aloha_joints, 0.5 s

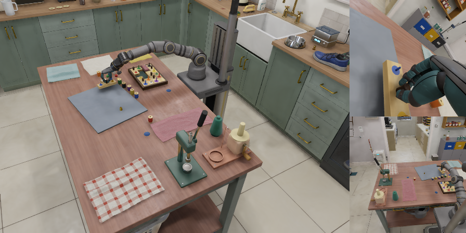R joints 12 58 20 42 -48 48 47, 722 -101 70, 10 -7 -99, 84 -53 12, 7, tips 13 29 104, 19 48 105, 5 50 105. Torso joints 522. Base. Camera 1108 1440 1084, -39 -65 -65, -87 49 4
[0.215, 1.015, 0.350, 0.730, -0.843, 0.833, 0.829, 0.09, 0.013, 0.029, 0.104, 0.019, 0.048, 0.105, 0.005, 0.050, 0.105, 0.522, 0.000, 0.000, 0.000]

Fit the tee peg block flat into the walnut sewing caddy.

[0.208, 1.016, 0.365, 0.664, -0.822, 0.888, 0.780, 0.00, 0.013, 0.041, 0.100, 0.019, 0.044, 0.103, 0.005, 0.043, 0.102, 0.522, 0.000, 0.000, 0.000]
